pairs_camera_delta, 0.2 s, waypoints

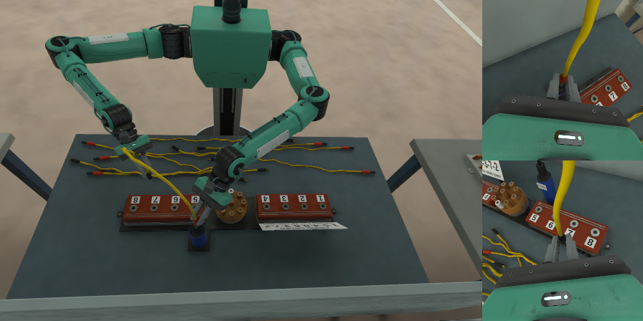R -326 42 898, 38 89 27, -80 46 -40, 14. L -133 178 785, -49 84 22, -79 -54 29, 14. Base. Camera 945, 7 -58 -81

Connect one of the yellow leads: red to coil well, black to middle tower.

R: position x=+0 y=+0 z=+0 grip=-14 | L: position x=-1 y=+5 z=+8 rotation rx=+0.0 ry=+0.0 rz=-0.1 grip=-14 | base forward=+0 left=+0 turn_left=+0.0
